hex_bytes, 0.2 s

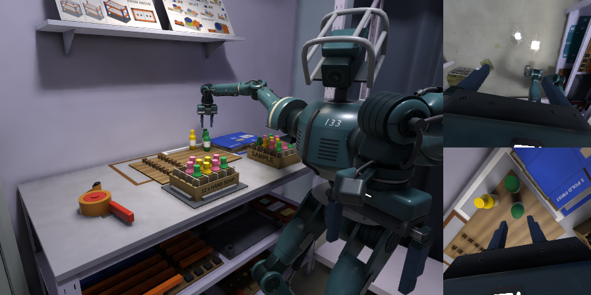R -85 341 1548, -4 99 16, 98 0 21, 42. L 216 273 340, 0 100 0, -46 0 89, 110. Base. Camera 512, 0 29 96, 100 0 0

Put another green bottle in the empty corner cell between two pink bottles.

87F80F86F7FC7F07FE9E9800800800800800800000800800800
